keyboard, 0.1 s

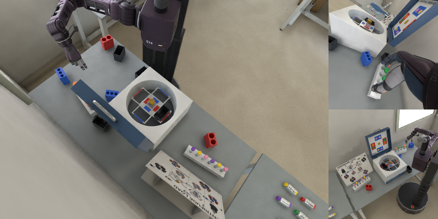R -354 941 648, 11 99 6, 51 -1 -86, 62, tips 13 2 105, 20 76 106, 5 77 106, -8 34 55, -18 33 50. Base. Camera 1932, 9 92 38, 100 -10 0

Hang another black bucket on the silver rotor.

> d1 r1 s3 x10 thumb 0 9 0 index 0 -8 0 middle 0 -8 0
